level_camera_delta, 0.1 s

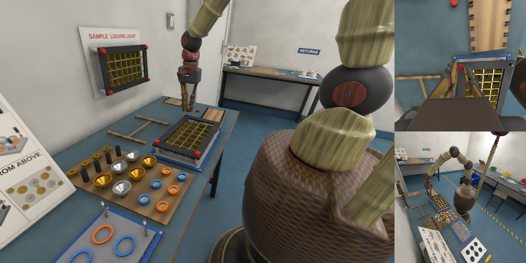R -21 319 776, 0 100 0, 93 0 -37, 16. Base. Camera 412, 4 50 86, 100 -7 0

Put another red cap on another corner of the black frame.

R498504496500499500484 B500500500
